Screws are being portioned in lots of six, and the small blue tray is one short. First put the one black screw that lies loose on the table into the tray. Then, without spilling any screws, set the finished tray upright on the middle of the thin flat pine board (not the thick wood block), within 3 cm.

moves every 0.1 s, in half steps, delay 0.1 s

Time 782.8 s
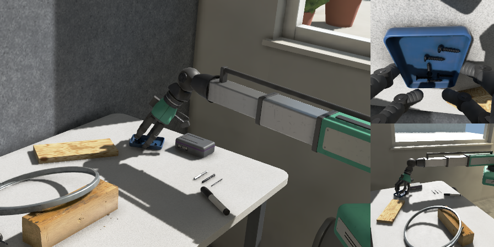C522 R481697702447584506489500401070t518455647i518540647m482519644r482481644e532645681

R500498500
R500488500e500488500
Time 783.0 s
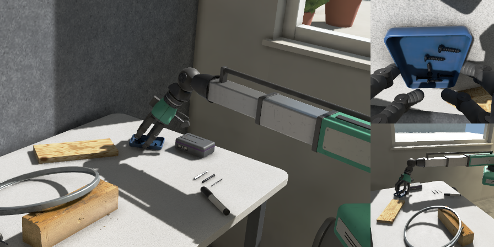C522 R481697702447584506489500401070t518455646i518540647m482519644r482481643e532645681

R500472500e500474500
R500464500e500464500
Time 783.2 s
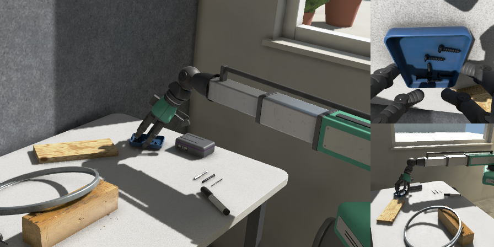C522 R481696702447584506489500401070t518455646i518540647m482519644r482481643e532644681

R500466500e500466500
R500480500e500480500
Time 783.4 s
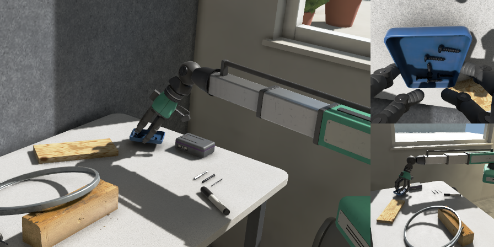C522 R481691702447584506489500401070t518455646i518540647m482519644r482481643e532640681

hold
hold
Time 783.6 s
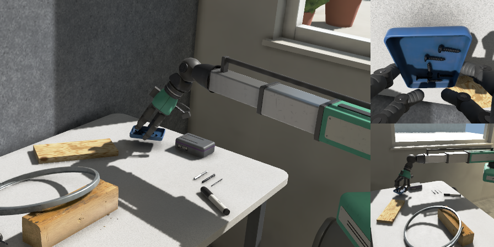C522 R481690702447584506489500401070t518455646i518540647m482519644r482481643e532638681

hold
hold
R491500496500498500500
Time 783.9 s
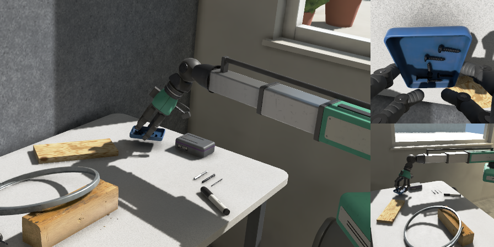C522 R481690702447584506489500401070t518455646i518540647m482519644r482481643e532638681

R479500491500494500500
R463500481500490500500
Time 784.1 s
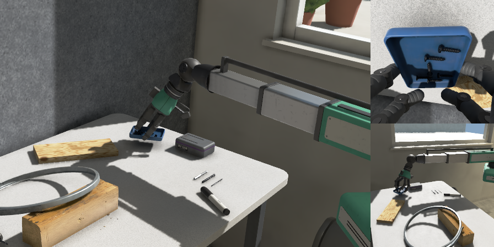C522 R481690702447584506489500401070t518455646i518540647m482519644r482481643e532638681

R445500472500486500500
R430500465500480500500
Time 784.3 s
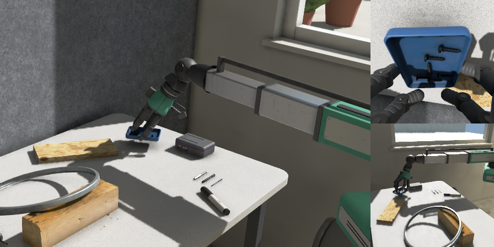C522 R477690700447584504493500400070t518455646i518540647m482519644r482481643e528638680

R422500460500478500500
R421500458500478500500
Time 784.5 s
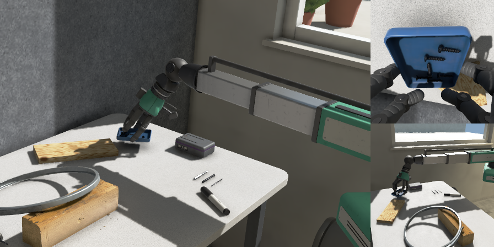C522 R469690696447584500500500400070t518455646i518540647m482519644r482481643e521638679

R420500459500478500500
R420500459498476501500
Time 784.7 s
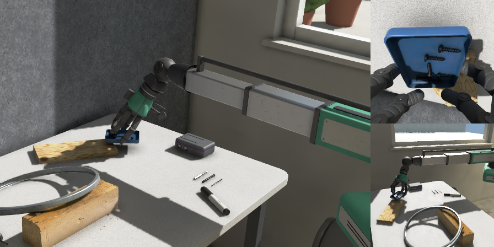C522 R460690691447585496509500400070t518455646i518540647m482519644r482481643e513638678

R420498459498476501500
R420498459500478500500
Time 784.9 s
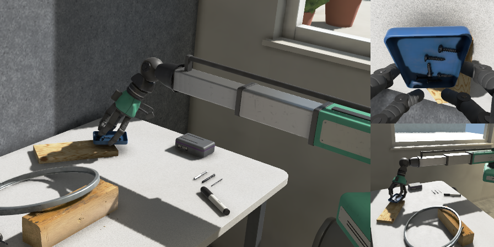C522 R451690686448585490518500402070t518455646i518540647m482519644r482481643e504638677

R422500460500478500500
R434500465500482500500
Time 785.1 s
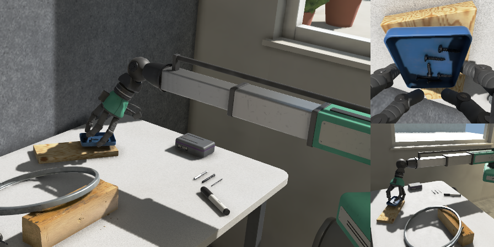C522 R442690681449585486526500404070t518455646i518540647m482519644r482481643e494638675

R449500475500486500500
R466498482500490500500
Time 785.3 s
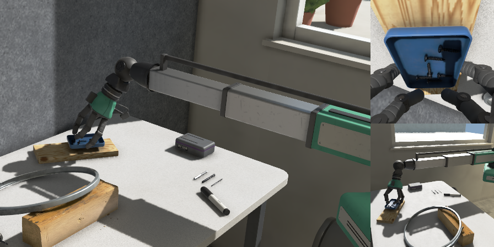C522 R434690677450585482533500406070t518455646i518540647m482519644r482481643e486638674

R481498490500494500500
R493498495
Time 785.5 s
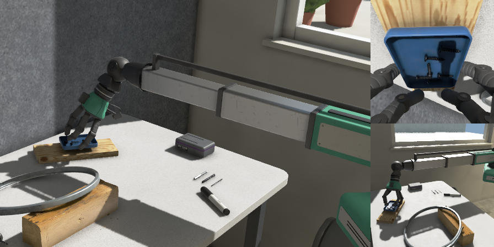C522 R430690675451585480537500407070t518455646i518540647m482519644r482481643e482638673

hold
hold
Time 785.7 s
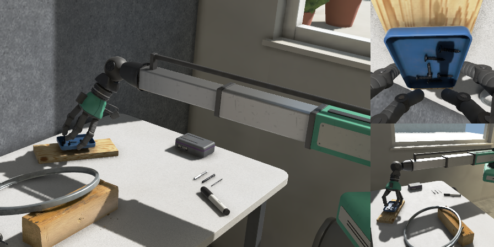C522 R429690674451585480539500408070t518455646i518540647m482519644r482481643e481638673

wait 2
R500502500
R500504500
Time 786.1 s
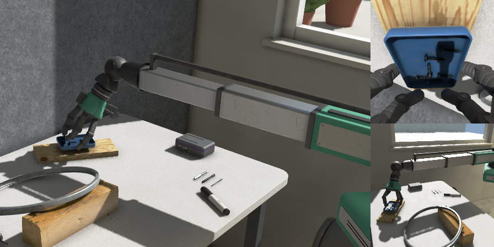C522 R429690674451585480539500408070t518455646i518540647m482519644r482481643e481638673

R500506500
R500506500
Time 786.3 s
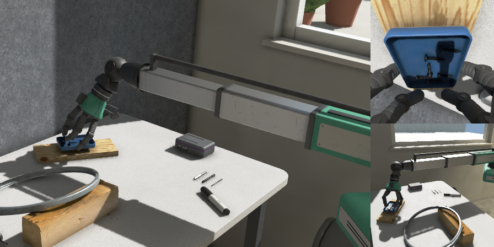C522 R429690674451585480538500408070t518455646i518540647m482519644r482481643e481638673

R500506500
R500508500
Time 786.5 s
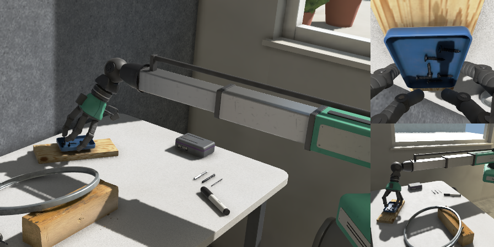C522 R429691674451585480538500408070t518455646i518540647m482519644r482481643e481639673

R500510500
R500510500
